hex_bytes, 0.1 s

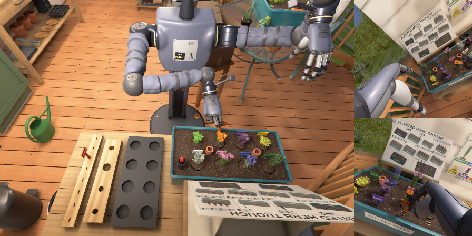R 219 684 456, 33 91 -24, -8 -23 -97, 0, tips 15 39 124, 24 51 125, 6 53 124, -10 43 56, -22 41 51. L 450 407 522, 0 100 0, -4 0 100, 96, tips 15 12 123, 21 -106 124, 4 -106 125, -13 -107 122, -28 -104 102. Base. Camera 1699, 3 82 57, 100 -4 0

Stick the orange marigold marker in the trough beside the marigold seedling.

7ED800831800800800FFF800800800800800800800800800800800800800800800800800800800800800000800800800800800800800800800800800800800800800800800800
